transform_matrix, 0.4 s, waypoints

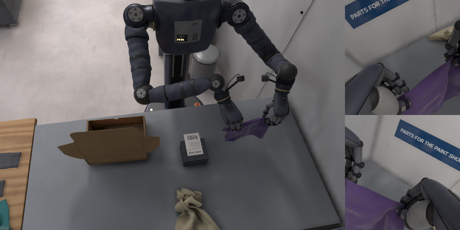R 534 166 228, 20 31 -93, 94 19 27, 0, tips 18 47 121, 18 60 127, 3 51 124, -12 47 122, -28 50 109. L 516 301 228, 3 -26 -97, -100 -1 -3, 14, tips 16 -34 124, 21 -60 126, 3 -65 126, -13 -65 124, -30 -64 111. Base. Camera 986 -212 1196, -49 9 -87, 14 99 3
right matrix: -0.265 0.943 0.201 0.534 0.930 0.195 0.311 0.166 0.254 0.269 -0.929 0.228; gripper: 0.000; thumb: 0.018 0.047 0.121; index: 0.018 0.060 0.127; middle: 0.003 0.051 0.124; ring: -0.012 0.047 0.122; little: -0.028 0.050 0.109
left matrix: 0.000 -1.000 0.029 0.516 -0.966 -0.007 -0.259 0.301 0.259 -0.028 -0.965 0.228; gripper: 0.014; thumb: 0.016 -0.034 0.124; index: 0.021 -0.060 0.126; middle: 0.003 -0.065 0.126; ring: -0.013 -0.065 0.124; little: -0.030 -0.064 0.111
base: 0.000 0.000 0.000

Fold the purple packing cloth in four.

right matrix: -0.265 0.943 0.201 0.542 0.930 0.195 0.311 0.165 0.254 0.269 -0.929 0.265; thumb: 0.019 0.069 0.109; index: 0.020 0.036 0.117; middle: 0.004 0.045 0.121; ring: -0.012 0.048 0.122
left matrix: -0.001 -1.000 0.028 0.522 -0.966 -0.007 -0.259 0.304 0.259 -0.027 -0.965 0.266; gripper: 0.047; thumb: 0.015 -0.015 0.124; index: 0.021 -0.079 0.125; middle: 0.004 -0.079 0.126; ring: -0.013 -0.078 0.122; little: -0.028 -0.080 0.109
